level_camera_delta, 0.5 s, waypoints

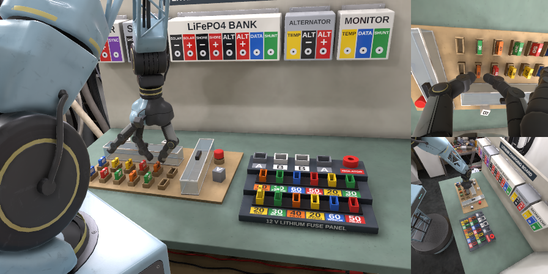R -174 455 910, -6 100 1, -95 -6 30, 16, tips 0 -21 176, 30 125 157, 0 18 178, -30 125 157. Camera 527, -3 41 91, 100 6 0

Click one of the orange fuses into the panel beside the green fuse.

R500522500500500500499t500502500i500500501m500499501r500500501
